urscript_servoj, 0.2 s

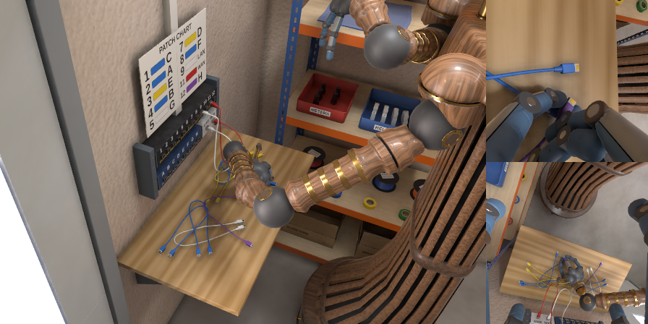R joints -73 104 57 136 -132 -113 -138, 355 -165 592, -19 15 -97, 43 90 5, 195, tips 0 -110 179, 109 0 179, 0 109 179, -109 0 179. L joints 36 60 -107 87 -87 68 -87, 533 7 21, -38 -38 -85, -61 -59 53, 0, tips 0 -21 146, 14 0 181, 0 25 104, -14 0 181. Torso joints 479. Base. Camera 266 1226 1254, 22 -72 -66, -94 -34 5
servoj([-1.2667, 1.8112, 0.9976, 2.3771, -2.3036, -1.9680, -2.4104]) # right
rq_move(0) # right
set_thumb([0.000, -0.110, 0.179]) # right
set_index([0.109, 0.000, 0.179]) # right
set_middle([0.000, 0.109, 0.179]) # right
set_ring([-0.109, 0.000, 0.179]) # right
servoj([0.6285, 1.0406, -1.8720, 1.5175, -1.5271, 1.1878, -1.5114]) # left
rq_move(255) # left
set_thumb([0.000, -0.021, 0.146]) # left
set_index([0.014, 0.000, 0.181]) # left
set_middle([0.000, 0.025, 0.104]) # left
set_ring([-0.014, 0.000, 0.181]) # left
set_torso([0.479])
set_base([0.000, 0.000, 0.0000])

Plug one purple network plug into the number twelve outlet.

servoj([0.6281, 1.0396, -1.8725, 1.5170, -1.5280, 1.1867, -1.5115]) # left
set_thumb([0.000, -0.026, 0.140]) # left
set_index([0.007, -0.001, 0.177]) # left
set_middle([0.000, 0.025, 0.110]) # left
set_ring([-0.004, -0.001, 0.175]) # left
set_base([0.000, 0.000, -0.0003])
